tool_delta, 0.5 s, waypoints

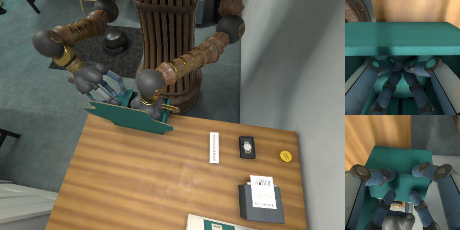R -263 628 344, 48 85 -23, 76 -27 59, 46, tips 0 -33 179, 40 -2 182, -1 33 179, -32 0 179. L -138 709 294, -19 98 3, 52 13 -85, 12, tips 0 15 178, 15 2 178, 0 -16 179, -17 0 179. Base. Camera 1531, -3 92 39, 100 4 0

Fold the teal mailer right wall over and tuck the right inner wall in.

R506497522512512500531t500485500i508502497m502521500r485500500 L503499518502500500523t500523509i539489512m500499500r500500500 B500500500
